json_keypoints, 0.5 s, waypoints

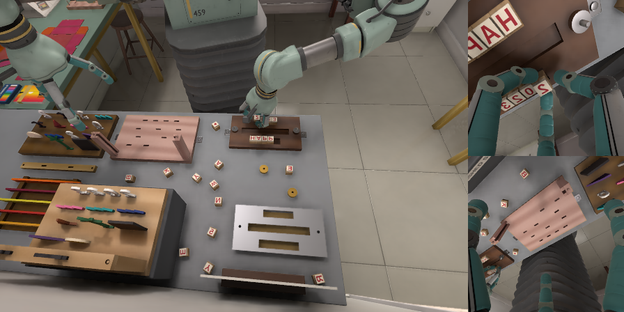R 380 -360 281, 0 0 -100, -99 -17 0, 142, tips 0 -82 147, 71 41 147, -71 41 147. L 341 77 42, -20 -13 -97, -23 -96 17, 25, tips 0 20 145, 18 -9 146, -18 -10 146. Base. Camera 812 -42 640, -49 3 -87, 18 98 -7
{"right": {"points": [380.7, -360.5, 400.6, 460.1, -346.3, 280.4, 300.4, -374.0, 280.8], "thumb": [0.0, -81.8, 146.7], "index": [70.7, 40.8, 146.7], "middle": [-70.7, 40.8, 146.7]}, "left": {"points": [365.4, 91.9, 159.0, 336.3, 55.3, 46.3, 346.6, 98.2, 38.5], "thumb": [0.0, 19.8, 145.3], "index": [18.4, -9.2, 145.7], "middle": [-18.5, -9.6, 145.6]}, "base": [0.0, 0.0, 0.000]}

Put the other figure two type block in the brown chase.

{"left": {"points": [367.2, 92.8, 154.4, 339.8, 63.2, 40.4, 346.7, 91.9, 35.2], "index": [15.5, -8.3, 144.3], "middle": [-14.9, -8.9, 144.4]}, "base": [0.1, 0.1, 0.000]}
